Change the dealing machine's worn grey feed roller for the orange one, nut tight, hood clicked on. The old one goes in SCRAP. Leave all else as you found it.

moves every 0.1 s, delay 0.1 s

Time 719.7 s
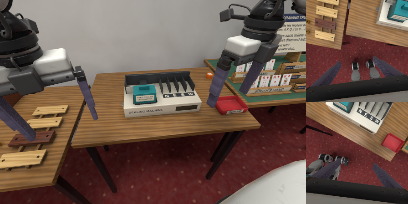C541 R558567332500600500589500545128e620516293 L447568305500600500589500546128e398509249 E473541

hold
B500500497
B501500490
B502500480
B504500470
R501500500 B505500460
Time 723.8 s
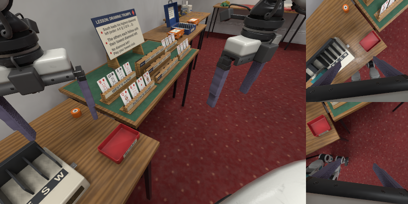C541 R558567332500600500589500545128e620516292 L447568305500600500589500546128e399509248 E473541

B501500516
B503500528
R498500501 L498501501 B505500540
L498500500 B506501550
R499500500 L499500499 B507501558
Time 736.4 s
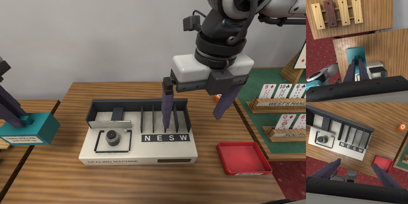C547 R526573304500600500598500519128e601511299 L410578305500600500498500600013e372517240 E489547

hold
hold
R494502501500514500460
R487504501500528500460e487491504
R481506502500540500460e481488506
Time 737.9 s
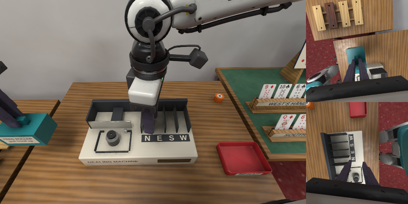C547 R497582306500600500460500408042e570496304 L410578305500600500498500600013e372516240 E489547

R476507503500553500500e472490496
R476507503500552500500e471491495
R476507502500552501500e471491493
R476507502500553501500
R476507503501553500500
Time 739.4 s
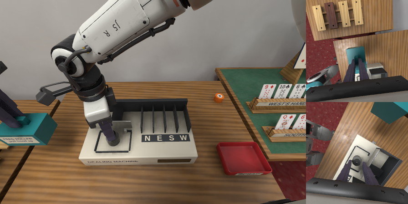C547 R466601310500600500463500593042e529495296 L410578305500600500498500600013e372516240 E489547

R500511500
hold
R500500500
hold
R500500500500500500475
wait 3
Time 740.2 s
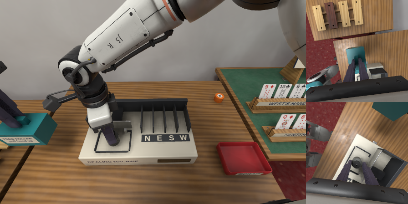C547 R466604310500600500462500593042e528497296 L410578305500600500498500600013e372516240 E489547

hold
hold
R500500501500496500500
R500500501500475500500e509512512
R500500501501452500500
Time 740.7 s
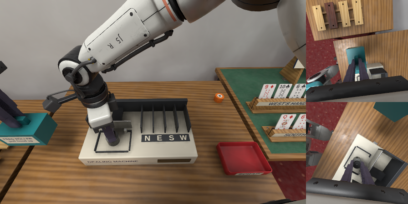C547 R466604310500600500448500586027e530499298 L410578305500600500498500600013e372516240 E489547

R500500501500442500500
R500500501500441500500
R500500501500441501500
R500500501500441501500
R499500501500441500500
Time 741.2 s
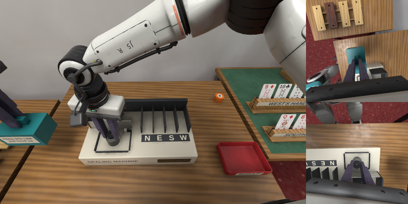C547 R466604309500600500400500492027e535507305 L410578305500600500498500600013e372516240 E489547

R499500501500441500500
R499500501500441501500
R499500501500440501500
R499500501500440501500
R498500501500441501500
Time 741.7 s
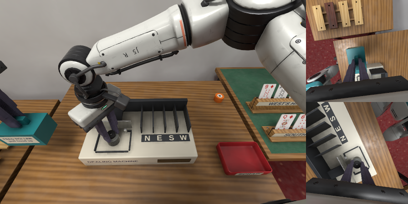C547 R466604309500600500465500406027e538514308 L410578305500600500498500600013e372516240 E489547

R498500501500441500500e502508503
R498500500500441500500
R498500500499441500500
R499500500499441500500
R499500500500441501500
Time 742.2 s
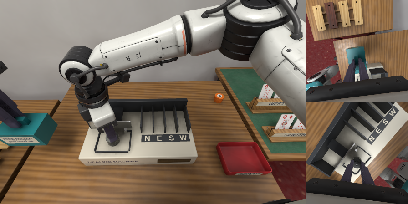C547 R466604310500600500569500428027e539519310 L410578305500600500498500600013e372516240 E489547

R499500499500440500500
R499500499500440500500e500505501
R499500499499441500500
R499500499499441500500
R500500499500441500500
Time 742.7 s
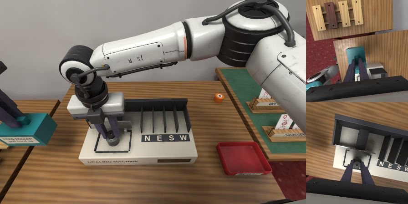C547 R466604310500600500598500520027e540522311 L410578305500600500498500600013e372516240 E489547

R500500499500441500500
R500500499500445500510
R500500499500465500500
hold
R501500500500498500500
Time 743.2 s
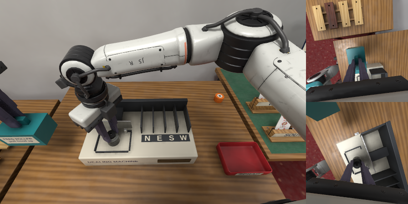C547 R466604309500600500548500588037e541526312 L410578305500600500498500600013e372516240 E489547

hold
R500500500
hold
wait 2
R500500500500525500500e499495499
R500500500500549500500
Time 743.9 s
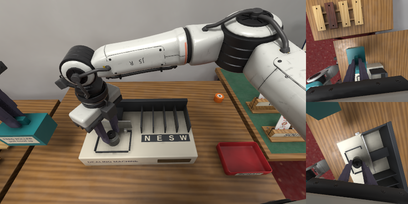C547 R466604309500600500560500580037e541525312 L410578305500600500498500600013e372516240 E489547

R500499500500557500500
R500500500500558500500
R500500500499559500500e498492498
R500500500499559500500
R500500500500558500500
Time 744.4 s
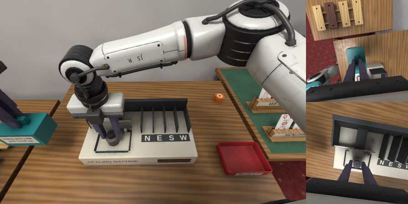C547 R466604310500600500600500493037e540522311 L410578305500600500498500600013e372516240 E489547

R500500500500558500500
R500499500500558500500
R500500500500558500500
R500500500500558500500e497490497
R500500500500558500500
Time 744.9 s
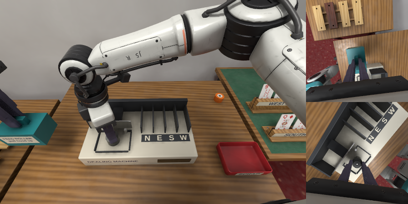C547 R466604309500600500528500404037e539517309 L410578305500600500498500600013e372516240 E489547

R500500500500558500500
R500500500500558500500
R500500500500559500500e496488495
R500500500500559500500
R500500500500558500500
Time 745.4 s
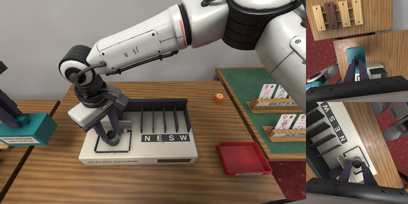C547 R466604310500600500427500432037e537511307 L410578305500600500498500600013e372516240 E489547

R500500500500558500500
R500500500500558500500
R500499500500558500500
R500499500500558500500e492485490
R500500500500554500480
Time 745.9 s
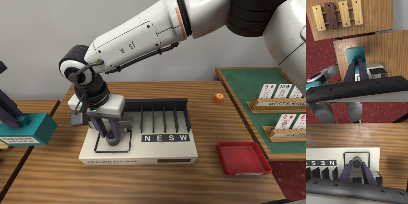C547 R466604310500600500406500535037e534504303 L410578305500600500498500600013e372516240 E489547

R500500500500533500500
R500500500500512500500
hold
hold
hold
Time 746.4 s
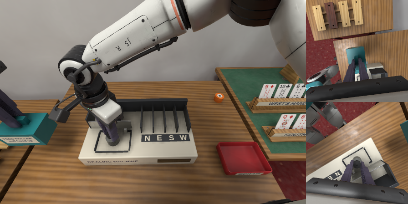C547 R466604309500600500421500562028e533502302 L410578305500600500498500600013e372516240 E489547

R500500500500495500500
R500500500500474500500
R500500500500453500500
R500500500500443500500
R500500500500441500500
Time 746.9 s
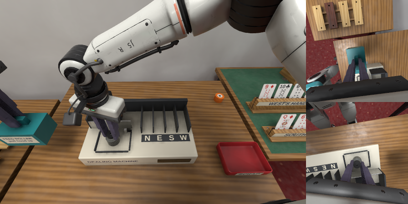C547 R466604309500600500400500506028e535506305 L410578305500600500498500600013e372516240 E489547

R500500500500441500500
R500500500500441500500
R500500500500441500500
R500500500500441500500e502509504
R500500500500441500500
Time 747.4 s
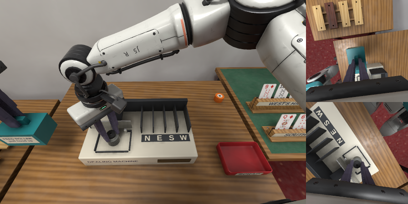C547 R466604309500600500442500419028e538512308 L410578305500600500498500600013e372516240 E489547

R500500500500441500500
R500500500500440500500
R500500500500440500500
R500500500500441500500
R500500500500441500500e501507502
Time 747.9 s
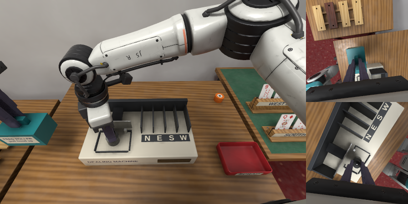C547 R466604310500600500548500412028e539518310 L410578305500600500498500600013e372516240 E489547

R500500500500441500500
R500500500500441500500
R500500500500441500500
R500500500500441501500
R500500500500441501500e501503501
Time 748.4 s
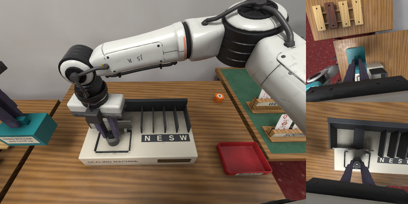C547 R466604310500600500599500517028e540524311 L410578305500600500498500600013e372516240 E489547

R500500500500440500500
R500500500500440500500
R500500500500445500510
R500500500500466500508
R500500500500488500500
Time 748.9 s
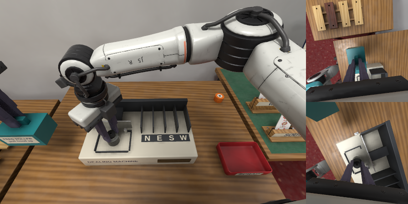C547 R466604310500600500542500591027e540526312 L410578305500600500498500600013e372516240 E489547

hold
hold
hold
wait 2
R500500500500525500500
R500500500500550500500
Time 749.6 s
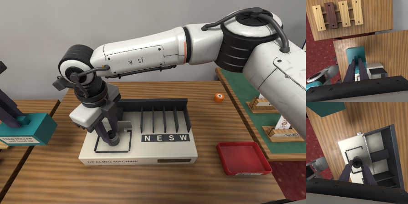C547 R466604310500600500545500589035e540525312 L410578305500600500498500600013e372516240 E489547

R500500500500558500500
R500500500500559500500e499490498
R500500500500560500500
R500500500500559500500
R500500500500559500500
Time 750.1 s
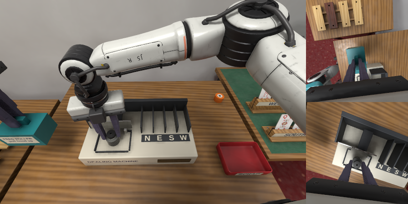C547 R466604310500600500600500499035e540521311 L410578305500600500498500600013e372516240 E489547

R500500500500559500500
R500499500500559500500
R500500500500559500500
R500500500500559500500
R500500500500559500500e498487496
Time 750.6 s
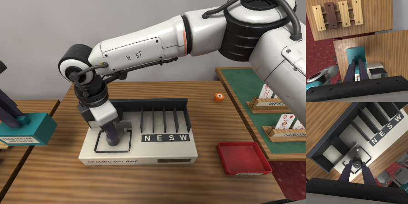C547 R466604310500600500543500410035e539518310 L410578305500600500498500600013e372516240 E489547

R500500500500559500500
R500500500500559500500
R500500500500559500500
R500499500500559500500
R499499499500559500500
